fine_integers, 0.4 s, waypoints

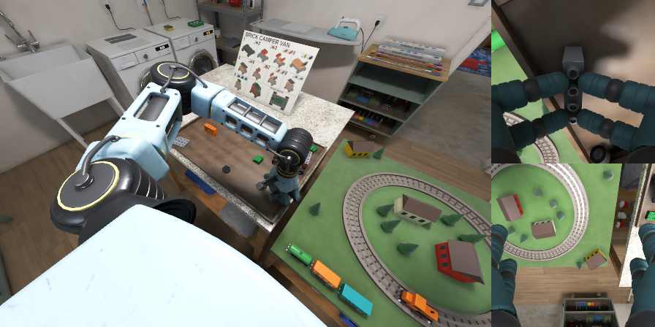R 545 -166 1301, 0 0 -100, 0 100 0, 112, tips 19 -66 131, 19 66 131, -19 66 131, -19 -66 131. L 372 126 917, 0 0 -100, 37 93 0, 6, tips 19 11 108, 19 -11 108, -19 -11 108, -19 11 108. Base. Head 40 53. Camera 111 49 1408, 46 39 -80, 64 -76 0
54509,-16584,130081,-14,-31409,9,11170,1858,-6587,13115,1857,6572,13120,-1857,6572,13120,-1857,-6571,13121,37249,12587,91698,5913,30847,-52,623,1857,1120,10821,1857,-1123,10800,-1857,-1102,10814,-1857,1103,10816,0,0,0,7005,9187

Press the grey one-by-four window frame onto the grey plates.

54551,-16573,130065,-13,-31410,11,11170,1858,-6583,13117,1857,6567,13123,-1857,6567,13123,-1857,-6567,13123,37220,12631,92853,5918,30856,-52,0,1857,695,10613,1857,-501,10501,-1857,-494,10510,-1857,504,10515,12,2,2,7001,9182
